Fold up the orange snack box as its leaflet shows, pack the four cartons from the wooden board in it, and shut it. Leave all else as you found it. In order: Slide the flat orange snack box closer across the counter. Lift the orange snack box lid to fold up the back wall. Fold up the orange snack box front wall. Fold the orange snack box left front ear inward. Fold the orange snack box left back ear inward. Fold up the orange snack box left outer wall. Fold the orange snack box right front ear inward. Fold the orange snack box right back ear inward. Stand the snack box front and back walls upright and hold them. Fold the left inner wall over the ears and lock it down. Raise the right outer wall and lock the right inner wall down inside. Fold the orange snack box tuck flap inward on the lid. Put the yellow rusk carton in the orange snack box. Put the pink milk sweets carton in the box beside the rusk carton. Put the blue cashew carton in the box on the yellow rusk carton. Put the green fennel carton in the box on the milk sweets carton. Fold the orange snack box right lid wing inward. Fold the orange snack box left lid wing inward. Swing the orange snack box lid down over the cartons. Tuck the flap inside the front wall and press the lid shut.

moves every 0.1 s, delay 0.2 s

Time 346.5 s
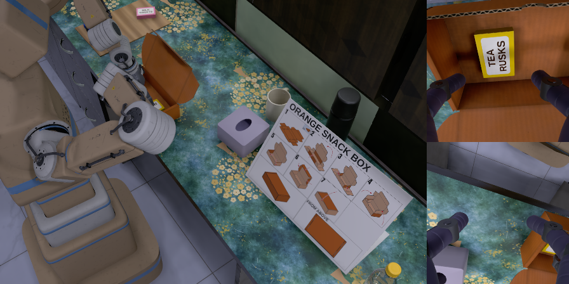C553 R449761451509599511421500561063t500460646i500539647e462677395 L438775510518598512446500584073t500546646i500456647e394686541

L471483544501504497500e467487542
L472488547501505497500
L472493548501505498500
L474495548502505498500
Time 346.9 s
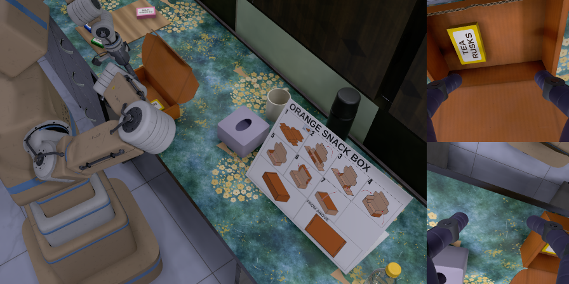C553 R449761451509599511421500561063t500460646i500539647e462677395 L426763526523597511452502588078t500548646i500453647e377676561

L476497550502505497500
L479499551502505497500
L482502552502505497500e456516533
L486503552502505497500e457518528
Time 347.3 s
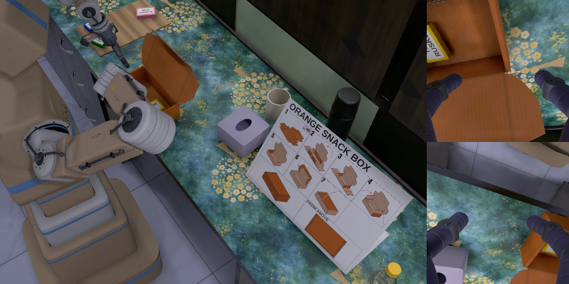C553 R449761451509599511421500561063t500460646i500539647e462677395 L416761546529595511459502591078t500548646i500453647e359680578

L490504553502504497500e460522524
L492505553501504498500e463524520
L494506552502504498500
L496506553502505497500
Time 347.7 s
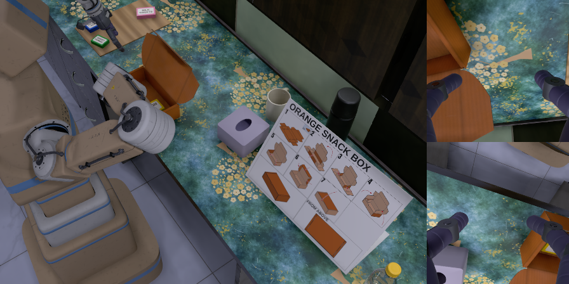C553 R449761451509599511421501561063t500460646i500539647e462677395 L411763566533594510465502594078t500548646i500453647e344686587

L498507553502505497500
L499508553502504497500
L502509552502504497500
L503509552502504497500
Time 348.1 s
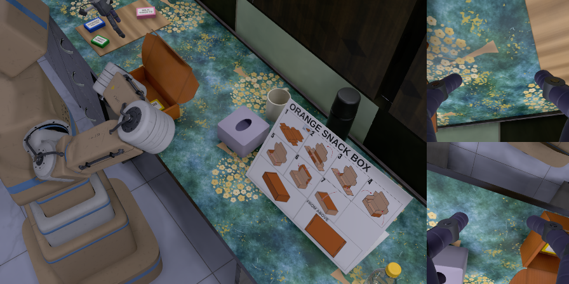C553 R449761451509599511421501561063t500460646i500539647e462677395 L410766588537593508471503596078t500548646i500453647e332696592

L504509552503504497500e502507502
L505509552503504496500e509506502
L507510552502504496500e516504501
L507510551502504497500e524506501
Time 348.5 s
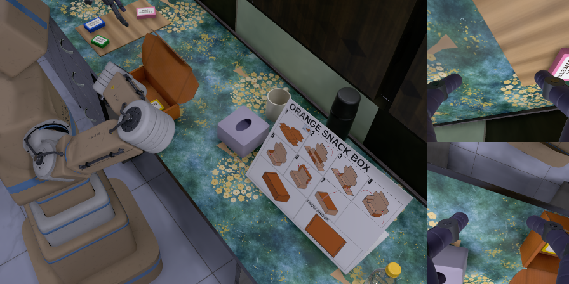C553 R449761451509599511421501561063t500460646i500539647e462677395 L410771610541591507477502597078t500548646i500453647e329702594

L508509551503504497500e533510500
L509510548502504497500e542515498
L509509540502503497500
L508506530502502498500
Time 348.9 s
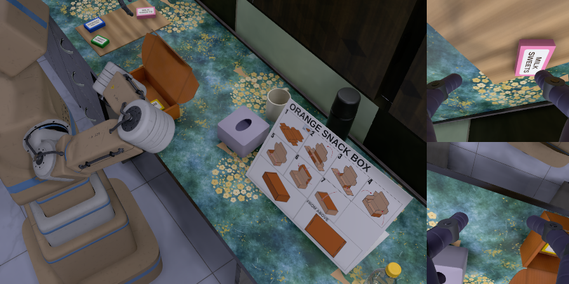C553 R449761451509599511421501561063t500460646i500539647e462677395 L413776633545589506483501599078t500548646i500453647e338704594

L506501517
hold
hold
L500498497
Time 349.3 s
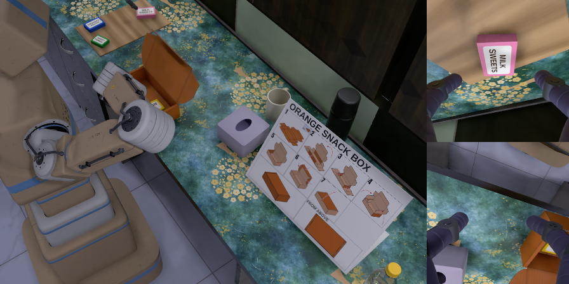C553 R449761451509599511421501561063t500460646i500539647e462677395 L416779647547588506487501599078t500548646i500453647e354710592

hold
hold
L500498497
L501498495
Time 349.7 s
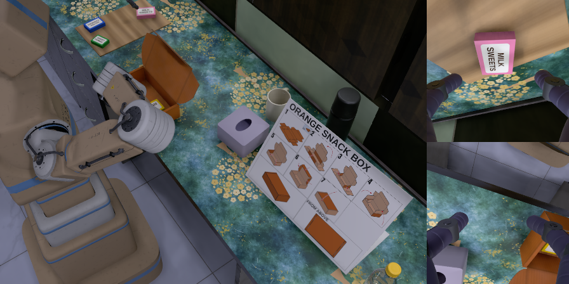C553 R449761451509599511421501561063t500460646i500539647e462677395 L416779647547588506487500599078t500548646i500453647e354710592

L501497495
hold
hold
hold
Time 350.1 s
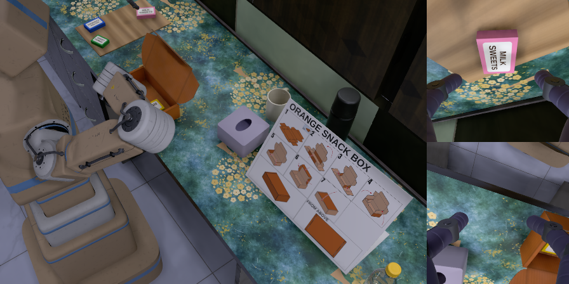C553 R449761451509599511421501561063t500460646i500539647e462677395 L416779646547588506487500599078t500548646i500453647e353710592

L506515499
L514530500
L516533501
L513525500
L509516499
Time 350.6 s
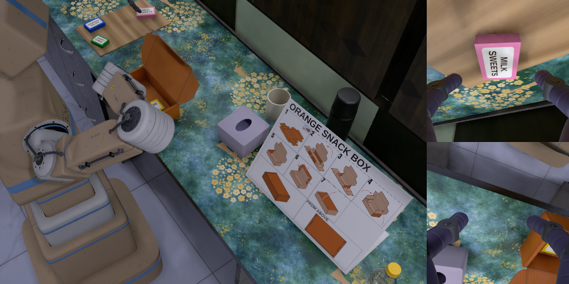C553 R449761451509599511421501561063t500460646i500539647e462677395 L419785647547588506487500599078t500548646i500453647e358715591

L506509498
L502503498
L500500498t500494500i500505500
hold
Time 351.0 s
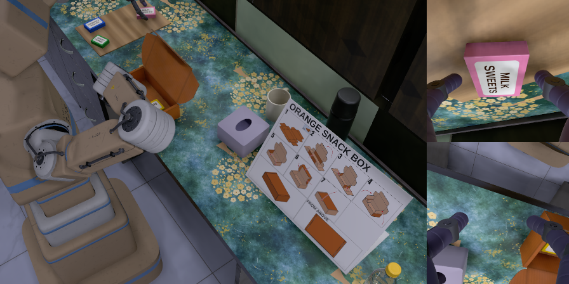C553 R449761451509599511421501561063t500460646i500539647e462677395 L424794647547588506487500599078t500548646i500453647e366725587

Li500505500
Lt500496500i500505500
Lt500496500i500505500
Lt500496500i500505500
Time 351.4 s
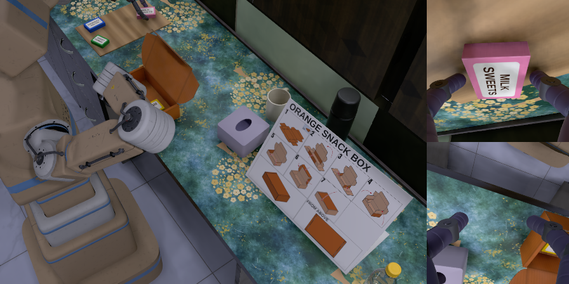C553 R449761451509599511421501561063t500460646i500539647e462677395 L424794648547588506487500599067t500542646i500458647e366725587

Lt500495500i500505500
Lt500495500i500505500
Lt500495500i500505500
Lt500495500i500505500
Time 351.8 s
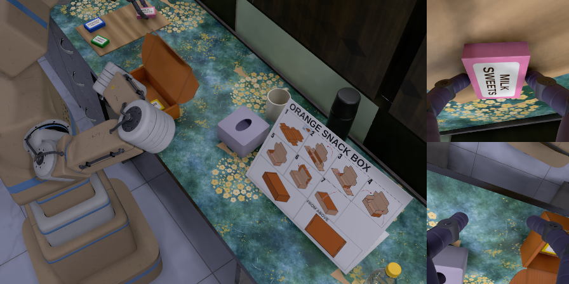C553 R449761451509599511421501561063t500460646i500539647e462677395 L424794648547588506487500599056t500537646i500463647e366725587

Lt500499500i500502500
Lt500496499i500507499
Lt500493498i500513497
Lt500492498
Lt500491499i500513498
Li500512498
L498497497
L498492497t500492498
L498485497
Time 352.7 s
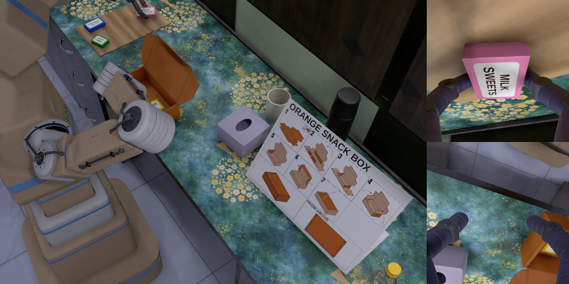C553 R449761451509599511421501561063t500460646i500539647e462677395 L424794648547588506487500599049t500533646i500467646e366725587

L499473497
L497463496
L492457486500499500500
L486459471499498500500
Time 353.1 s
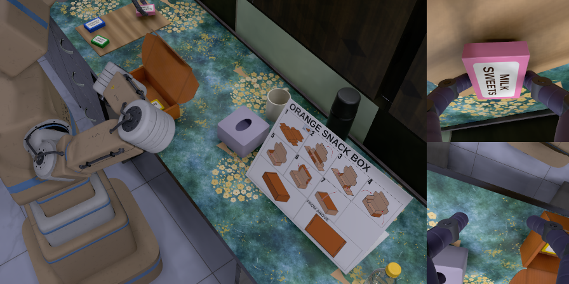C553 R449761451509599511421501561063t500460646i500539647e462677395 L424789648547588506486500599049t500533646i500467646e366721588

L483461457499498500500
L482468450500498501500
L484476447500497501500
L486482444500495500500
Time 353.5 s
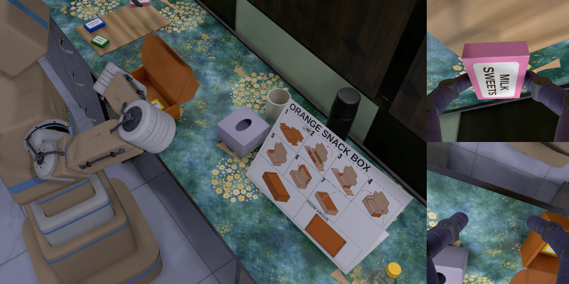C553 R449761451509599511421501561063t500460646i500539647e462677395 L420773638548588507484501599049t500533646i500467646e348708593

L487487444499495500500
L487490443498495500500
L488492443498495500500
L489493442499495500500e496492498
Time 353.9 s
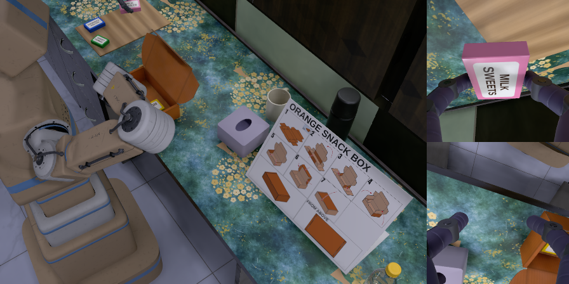C553 R449761451509599511421501561063t500460646i500539647e462677395 L414765617547588512478499597049t500533646i500467646e330707595

L492493441499495501500e504482497
L493494440498495501500e512474494
L495496440498494501500e520466491
L498497440498494501500e529458485
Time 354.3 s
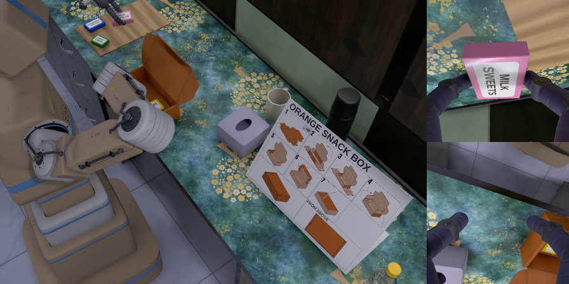C553 R449761451509599510421501561063t500460646i500539647e462677395 L410762594546587516470499596049t500533646i500467646e326704594

L502497440498493501500e541454478
L505498440498492501500e552457471
L511500443499492501500e560465464
L517503444499493501500e564471456
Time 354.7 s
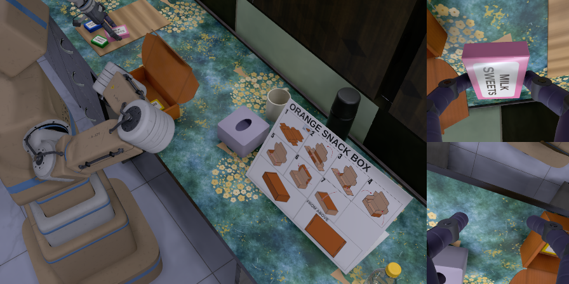C553 R449761451509599510421501561063t500460646i500539647e462677395 L409760567544587520460499592049t500533646i500467646e343683585

L522506446499493500500
L525508448499493500500
L526512450499494500500e552499448
L525515454499496500500e540499447
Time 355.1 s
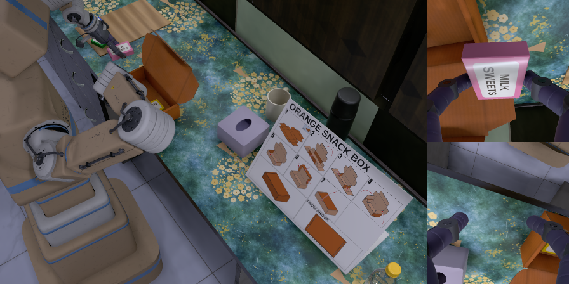C553 R449761451509599511421501561063t500460646i500539647e462677395 L416762548542588524452499588049t500533646i500467646e364674570

L521515463e529502456
L515512475
L507506488499500499500
hold
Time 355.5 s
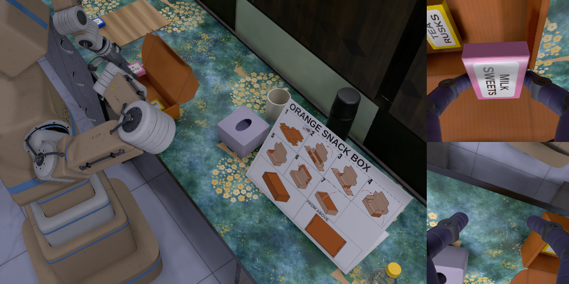C553 R449761451509599511421501561063t500460646i500539647e462677395 L427768529540588527446499584049t500533646i500467646e382673548

L499499500
hold
L499501501
L500515503500498500500
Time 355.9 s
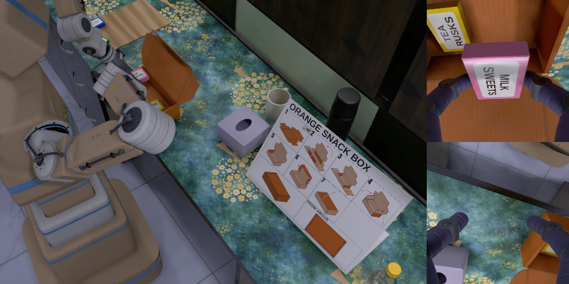C553 R449761451509599511421501561063t500460646i500539647e462677395 L429770525540588526446500584049t500533646i500467646e384675545

L501530505500496500500
L502538504500496500500
L500537503
L499532502500499499500e515524495
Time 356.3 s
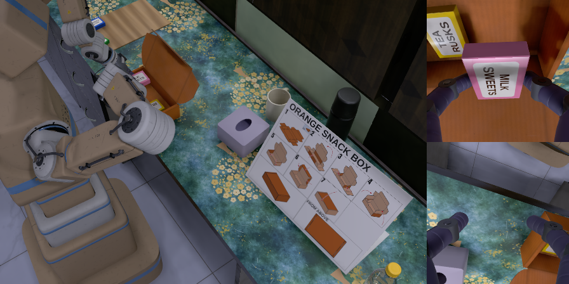C553 R449761451509599511421501561063t500460646i500539647e462677395 L430777526539588527443500582049t500533646i500467646e388680544

L498526501
L498518500
L498512500
L499506500
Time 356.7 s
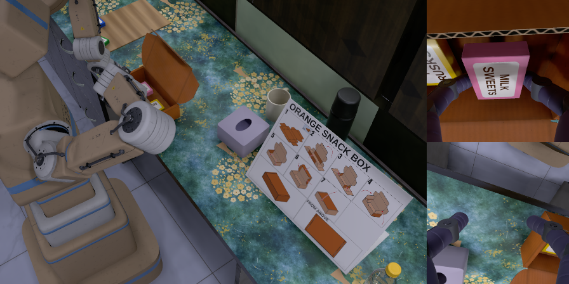C553 R449761451509599511421501561063t500460646i500539647e462677395 L430791527539588528442500581049t500533646i500467646e395690542

L499503500t500494499i500509498
Lt500498500i500503500
Lt500501500i500499500
Lt500503500i500497500
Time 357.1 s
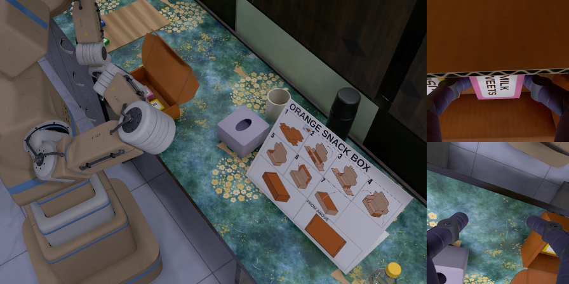C553 R449761451509599511421501561063t500460646i500539647e462677395 L430795527539588528442500581050t500533646i500467646e397693542

Lt500505500i500495500
Lt500507500i500494500
Lt500505500i500496500
hold
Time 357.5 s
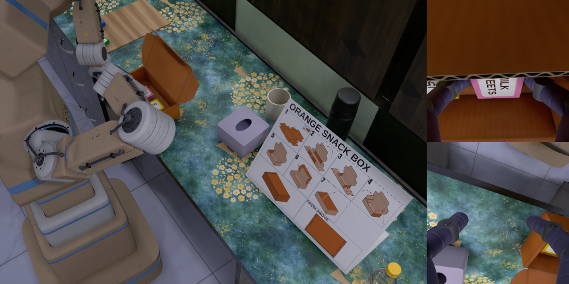C553 R449761451509599511421501561063t500460646i500539647e462677395 L430795527539588528442500581056t500536646i500464647e397693542

L498497500
L495489497
L491478495
L488463493500503500500
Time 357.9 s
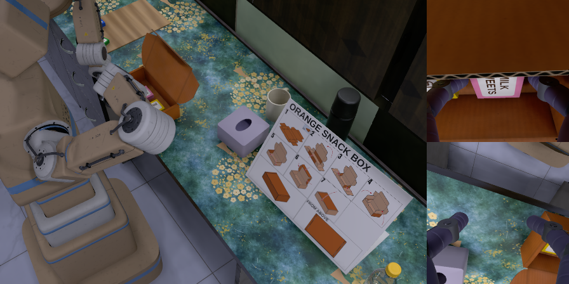C553 R449761451509599511421501561063t500460646i500539647e462677395 L430795527539588528442500581064t500541646i500460647e397693542

L486452494500505501500t500505500i500495500
L483448501e469459512
L479451510499501501500e463462519
L476459525498499503500t500501500
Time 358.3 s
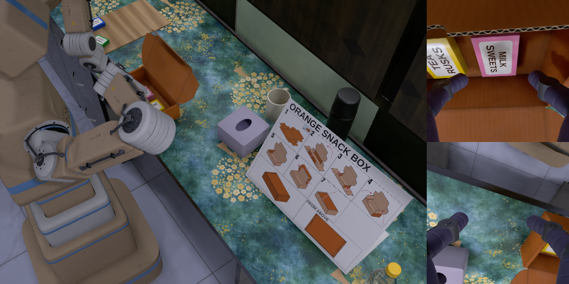C553 R449761451509599511421500561063t500460646i500539647e462677395 L426781525540588526445500583066t500542646i500459647e391682543

L475471538497498504500
L475481548497498504500
L475488551498498504500
L476494551498498504500e453511545
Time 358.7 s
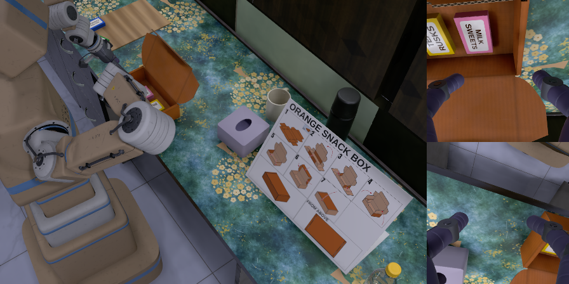C553 R449761451509599511421500561063t500460646i500539647e462677395 L417764534537590524444501583073t500546646i500455647e374670556

L476498552498497504500e451516542
L476501551498497504500e453521536
L475503552498498504500e454525532
L474505551498498504500e455527527
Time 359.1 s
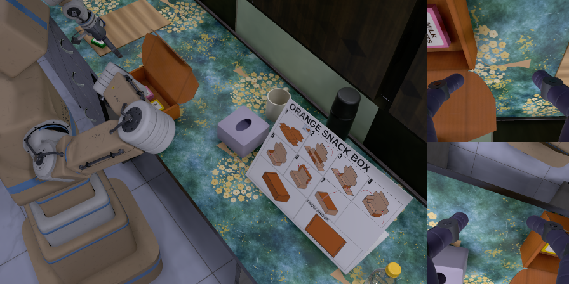C553 R449761451509599511421501561063t500460646i500539647e462677395 L407762555532592521442501582073t500546646i500455647e353674576

L474507550499498503500e458528521
L474508549499498503500e462528515
L474508548499498503500
L474509549499498503500
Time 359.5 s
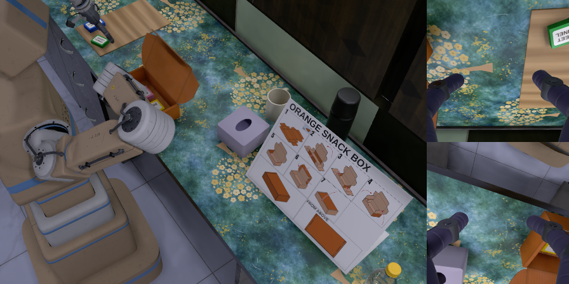C553 R449761451509599511421501561063t500460646i500539647e462677395 L397764577527595518440501580073t500546646i500455647e333686588

L474510549499498503500
L473511548499498503500
L473511547500498503500
L474511547500498503500e491513501
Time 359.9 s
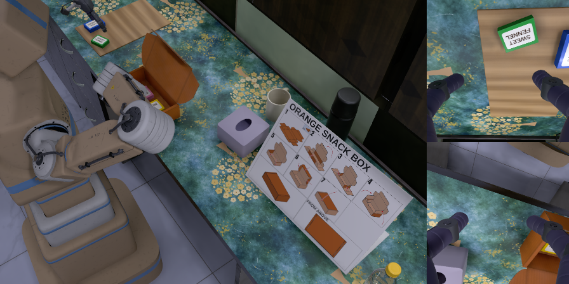C553 R449761451509599511421501561063t500460646i500539647e462677395 L386769597522596515438502579073t500546646i500455647e318698592

L474511548500498503500e494507500
L478509540500498503500
L483507532
L491503517
